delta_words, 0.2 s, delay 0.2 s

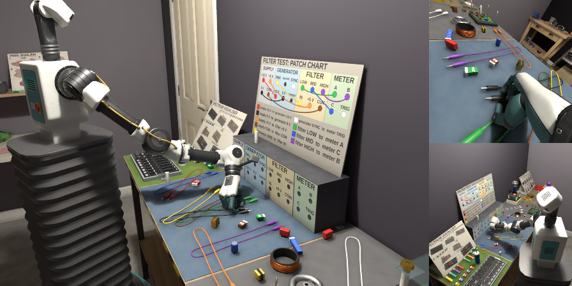R 73 641 1089, 27 95 -15, -48 0 -88, 14, tips 17 27 106, 17 68 107, 6 43 74, -9 40 66, -22 39 59. Base. Camera 637, -1 32 95, 100 3 0

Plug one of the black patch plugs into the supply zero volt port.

R right 0 tipaway 0 open 1t500500500i500500500m500500500r500500500l500500500 B500500500
